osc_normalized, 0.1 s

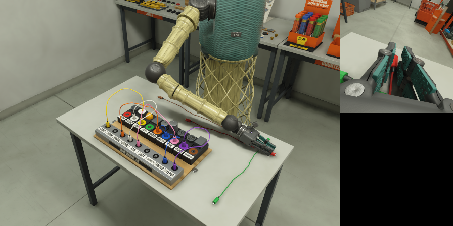R 791 147 30, 46 83 -31, 87 -49 0, 14. Base. Camera 1852 -251 1034, -80 -7 -60, -8 100 -1

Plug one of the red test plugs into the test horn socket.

[0.000, 0.000, 0.119, 0.000, 0.000, 0.000, 1.00, 0.000, 0.000, 0.000]
